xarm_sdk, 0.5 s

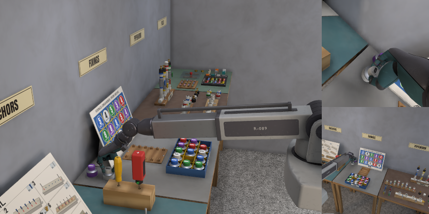R 862 45 847, 0 0 -100, 99 15 0, 25, tips 15 27 121, 24 67 123, 6 67 122, -9 31 75, -17 31 66. Base. Camera 260 1201 1639, 28 -89 -36, -96 -29 -1
arm.set_servo_cartesian([862.2, 44.7, 847.4, -179.9, 0.1, 98.7])
arm.set_gripper_position(227)
arm.move_thumb(14.8, 27.1, 121.2)
arm.move_index(24.2, 66.8, 122.8)
arm.move_middle(6.1, 67.3, 122.1)
arm.move_ring(-8.8, 30.6, 74.7)
arm.move_little(-17.1, 31.3, 65.7)
base.move(0.0, 0.0, 0.0)

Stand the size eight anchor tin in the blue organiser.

arm.set_servo_cartesian([862.7, 45.2, 880.6, -179.8, 0.1, 98.7])
arm.set_gripper_position(92)
arm.move_thumb(16.1, 41.2, 116.9)
arm.move_index(23.0, 59.0, 121.2)
arm.move_middle(6.1, 61.3, 120.1)
arm.move_ring(-8.7, 28.6, 67.5)
arm.move_little(-16.6, 30.0, 58.9)
